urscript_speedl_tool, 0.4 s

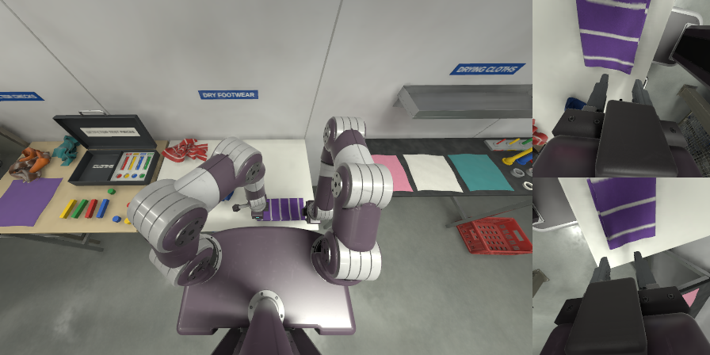R 196 810 270, 0 96 26, 0 -26 96, 45. L -36 810 277, 0 100 9, -1 9 -100, 45. Base. Head 0 60. Camera 1762, 0 87 50, 100 0 0

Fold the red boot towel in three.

speedl(in_tool([0.000, 0.000, 0.000, 0.00, 0.00, 0.00]), a=5) # right
rq_move(133) # right
speedl(in_tool([-0.044, -0.077, -0.018, 0.08, -0.07, 0.00]), a=5) # left
rq_move(133) # left
set_base([0.000, 0.000, 0.000])
set_head([0.00, 0.00])
